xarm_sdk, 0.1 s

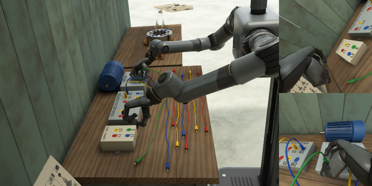R 616 -183 70, -3 66 -75, 98 -12 -14, 10, tips 17 28 108, 26 65 109, 6 44 75, -13 40 66. L 562 402 168, 25 25 -94, -95 24 -19, 10, tips 17 -28 108, 26 -65 109, 6 -44 75, -13 -41 67. Base. Camera 359 1354 814, 15 -87 -47, -99 -12 -10
right.set_servo_cartesian([615.6, -183.2, 70.3, -169.4, -40.2, 76.1])
right.set_gripper_position(90)
right.move_thumb(17.5, 27.8, 107.5)
right.move_index(25.6, 65.0, 109.4)
right.move_middle(5.6, 44.0, 74.8)
right.move_ring(-13.1, 40.4, 66.3)
left.set_servo_cartesian([561.8, 402.1, 167.9, -168.4, 17.3, -100.7])
left.set_gripper_position(91)
left.move_thumb(17.4, -27.6, 107.6)
left.move_index(25.6, -64.9, 109.0)
left.move_middle(5.6, -43.8, 74.8)
left.move_ring(-13.1, -40.5, 66.6)
base.move(0.0, 0.0, 0.0)

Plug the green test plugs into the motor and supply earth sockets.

right.set_servo_cartesian([615.9, -182.9, 69.8, -169.4, -40.3, 76.1])
right.set_gripper_position(95)
right.move_index(25.9, 65.0, 109.4)
right.move_middle(5.6, 44.0, 74.5)
right.move_ring(-13.4, 40.7, 66.0)
left.set_servo_cartesian([559.2, 412.7, 126.3, -166.1, 29.6, -102.8])
left.set_gripper_position(92)
left.move_thumb(17.5, -27.4, 107.6)
left.move_index(26.2, -64.9, 109.0)
left.move_middle(5.6, -44.1, 75.0)
left.move_ring(-13.2, -40.5, 66.7)
